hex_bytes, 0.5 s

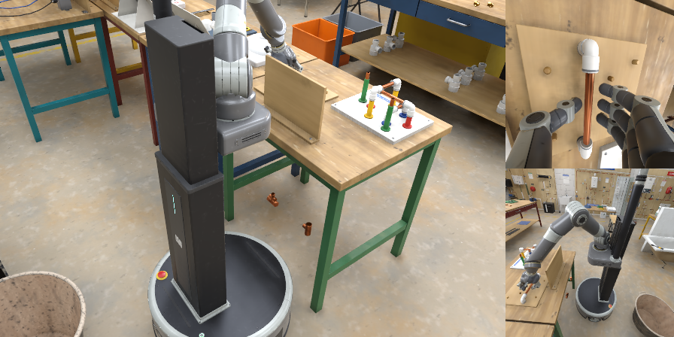R 173 872 1751, 29 93 21, 75 -36 55, 27, tips 0 -26 176, 30 24 178, 0 24 178, -30 24 178. Base. Camera 936, 1 62 79, 100 -2 0

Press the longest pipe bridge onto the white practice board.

8007F7826800800800DFF80082E8018007BF8018007C48018007CC801800800800
